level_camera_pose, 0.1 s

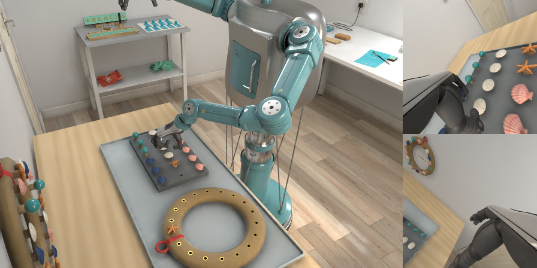R -225 285 1232, 0 100 0, -89 0 -45, 96, tips 15 -12 123, 21 106 124, 4 106 125. L -129 754 976, -2 100 0, 100 2 -4, 25, tips 17 -19 106, 16 -75 108, 6 -43 74. Base. Camera 820, 0 57 82, 100 0 0
R444571558500600500411500455096t500500500i500500500m500500500 L468689494498600500600502496025t500500500i500500500m500500500 B500500500

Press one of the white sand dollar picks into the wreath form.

L468692494498600500600502496026
